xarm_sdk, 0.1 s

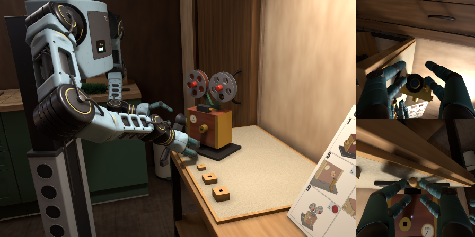R 400 -43 38, 49 64 -59, -80 60 -3, 22, tips 19 -24 131, 19 14 131, -19 16 131, -19 -17 131. L 300 172 93, 97 15 -20, 17 19 97, 37, tips 19 27 131, 19 -27 131, -19 -26 131, -19 27 131. Base. Camera 446 -983 456, -9 95 -31, 100 8 -5
right.set_servo_cartesian([400.3, -43.3, 38.2, -177.4, 53.7, -124.5])
right.set_gripper_position(168)
right.move_thumb(18.7, -24.0, 131.1)
right.move_index(18.6, 14.2, 130.9)
right.move_middle(-18.6, 16.4, 131.4)
right.move_ring(-18.6, -16.6, 131.2)
left.set_servo_cartesian([299.8, 172.5, 92.8, 101.7, 9.2, 100.8])
left.set_gripper_position(283)
left.move_thumb(18.6, 26.5, 131.4)
left.move_index(18.6, -26.8, 131.0)
left.move_middle(-18.6, -26.2, 130.6)
left.move_ring(-18.6, 26.9, 131.4)
base.move(0.0, 0.0, 0.0)

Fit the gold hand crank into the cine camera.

right.set_servo_cartesian([400.2, -43.5, 38.2, -177.4, 53.7, -124.5])
right.set_gripper_position(0)
right.move_thumb(18.8, -8.0, 131.1)
right.move_index(18.6, -0.8, 124.8)
right.move_middle(-18.6, 16.6, 131.6)
right.move_ring(-18.6, -16.9, 131.3)
left.set_servo_cartesian([299.6, 172.3, 92.9, 101.7, 9.2, 100.8])
left.move_thumb(18.6, 26.4, 131.4)
left.move_index(18.6, -27.1, 131.0)
left.move_middle(-18.6, -26.3, 130.5)
left.move_ring(-18.6, 27.2, 131.4)
base.move(0.1, 0.1, 0.0)
